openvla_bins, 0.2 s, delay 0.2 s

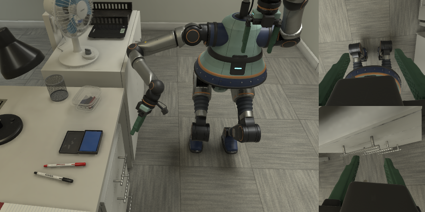R -112 113 1190, -44 85 28, 30 -16 94, 44. L 344 -202 921, 0 75 66, -100 -2 3, 80. Camera 1514, -1 -75 -66

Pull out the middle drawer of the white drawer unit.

127 147 130 112 146 141 131 128 128 128 128 128 128 255
